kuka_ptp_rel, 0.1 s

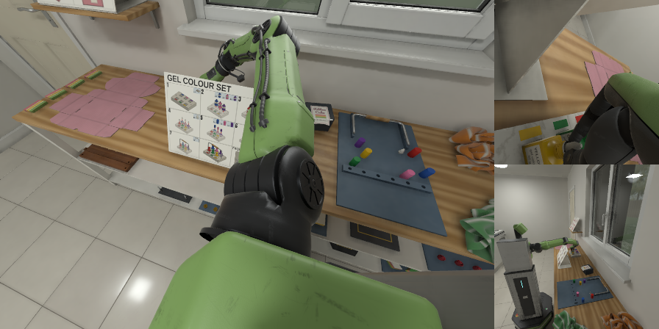R joints -44 103 51 52 60, 443 -660 853, 27 -23 -93, 74 67 5, 1, tips 14 35 124, 16 56 125, 7 46 63, -10 43 55. Torso joints 563. Base. Head -72 56. Camera 72 -67 1306, 17 -53 -83, -95 -31 0

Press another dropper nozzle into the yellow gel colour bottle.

PTP_REL {A1 0.09, A2 0.00, A3 -0.05, A4 0.10, A5 -0.09}
GRIP(0.0)
